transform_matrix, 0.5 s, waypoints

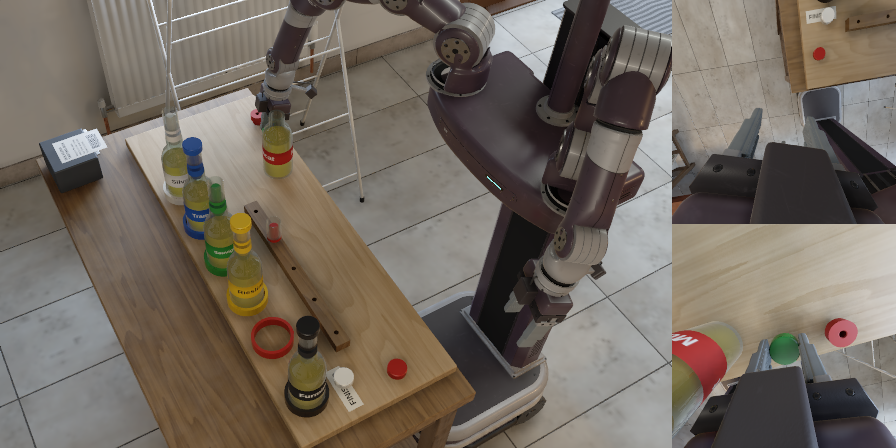R 338 -538 60, 18 -2 -98, -15 -99 -1, 40. L 305 344 336, 19 -8 -98, -35 -94 0, 60. Base. Camera 986 795 1478, -35 -53 -77, -86 51 4
right matrix: 0.973 -0.147 0.177 0.338 -0.146 -0.989 -0.021 -0.538 0.178 -0.005 -0.984 0.060; gripper: 0.040
left matrix: 0.918 -0.350 0.189 0.305 -0.342 -0.937 -0.075 0.344 0.203 0.005 -0.979 0.336; gripper: 0.060
base: 0.000 0.000 0.000

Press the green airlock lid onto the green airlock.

right matrix: 0.935 -0.310 0.170 0.350 -0.306 -0.951 -0.050 -0.507 0.177 -0.005 -0.984 0.223; gripper: 0.031
left matrix: 0.918 -0.350 0.189 0.304 -0.342 -0.937 -0.077 0.345 0.204 0.006 -0.979 0.336
